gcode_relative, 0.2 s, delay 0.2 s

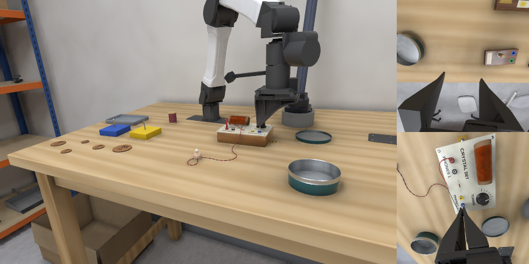R 227 -44 885, 0 0 -100, -99 -12 0, 3. L 399 297 932, -1 -1 -100, 8 100 -1, 75. Camera 846 196 1077, -77 -55 -31, -56 82 -7

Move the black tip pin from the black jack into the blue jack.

T1 G91 G1 X0.2 Y0.0 Z-1.2 A0.0 B0.0 C0.0 S0.0
